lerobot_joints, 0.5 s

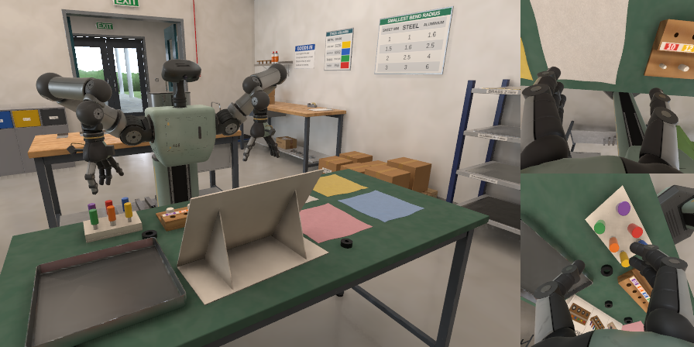R joints 156 52 -146 105 -84 34 -22, 467 -405 187, 1 0 -100, -85 53 0, 67, tips 0 -44 145, 23 41 147, 0 41 147, -23 99 132. L joints 152 40 -129 122 -73 40 -108, 428 228 195, 0 0 -100, 0 -100 0, 126, tips 0 76 145, 23 -74 147, 0 -74 147, -23 -74 147. Torso joints 599. Base. Camera 1600 -456 537, -82 48 -30, 50 86 0
{"right_j1.pos": 156.5, "right_j2.pos": 52.0, "right_j3.pos": -146.5, "right_j4.pos": 105.2, "right_j5.pos": -83.6, "right_j6.pos": 33.9, "right_j7.pos": -21.8, "right_grip.pos": 53, "right_thumb_x.pos": 0.0, "right_thumb_y.pos": -44.1, "right_thumb_z.pos": 145.3, "right_index_x.pos": 23.0, "right_index_y.pos": 40.9, "right_index_z.pos": 146.7, "right_middle_x.pos": 0.0, "right_middle_y.pos": 40.9, "right_middle_z.pos": 146.7, "right_ring_x.pos": -23.0, "right_ring_y.pos": 99.0, "right_ring_z.pos": 132.4, "left_j1.pos": 151.9, "left_j2.pos": 40.5, "left_j3.pos": -128.8, "left_j4.pos": 121.9, "left_j5.pos": -72.6, "left_j6.pos": 40.5, "left_j7.pos": -108.1, "left_grip.pos": 100, "left_thumb_x.pos": 0.0, "left_thumb_y.pos": 75.7, "left_thumb_z.pos": 144.9, "left_index_x.pos": 23.0, "left_index_y.pos": -74.0, "left_index_z.pos": 146.6, "left_middle_x.pos": 0.0, "left_middle_y.pos": -74.0, "left_middle_z.pos": 146.6, "left_ring_x.pos": -23.0, "left_ring_y.pos": -74.0, "left_ring_z.pos": 146.6, "t1.pos": 599.1, "forward.pos": 0.0, "left.pos": 0.0, "turn_left.pos": 0.0}

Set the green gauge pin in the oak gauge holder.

{"right_j1.pos": 156.5, "right_j2.pos": 52.0, "right_j3.pos": -146.4, "right_j4.pos": 105.4, "right_j5.pos": -83.7, "right_j6.pos": 34.0, "right_j7.pos": -21.6, "right_grip.pos": 61, "right_thumb_x.pos": 0.0, "right_thumb_y.pos": -47.9, "right_thumb_z.pos": 145.2, "right_index_x.pos": 23.0, "right_index_y.pos": 46.7, "right_index_z.pos": 146.6, "right_middle_x.pos": 0.0, "right_middle_y.pos": 46.7, "right_middle_z.pos": 146.6, "right_ring_x.pos": -23.0, "right_ring_y.pos": 103.0, "right_ring_z.pos": 128.7, "left_j1.pos": 151.9, "left_j2.pos": 40.5, "left_j3.pos": -128.8, "left_j4.pos": 121.9, "left_j5.pos": -72.6, "left_j6.pos": 40.5, "left_j7.pos": -108.1, "left_grip.pos": 100, "left_thumb_x.pos": 0.0, "left_thumb_y.pos": 75.7, "left_thumb_z.pos": 144.9, "left_index_x.pos": 23.0, "left_index_y.pos": -74.0, "left_index_z.pos": 146.6, "left_middle_x.pos": 0.0, "left_middle_y.pos": -74.0, "left_middle_z.pos": 146.6, "left_ring_x.pos": -23.0, "left_ring_y.pos": -74.0, "left_ring_z.pos": 146.6, "t1.pos": 599.1, "forward.pos": 0.0, "left.pos": 0.2, "turn_left.pos": 0.0}
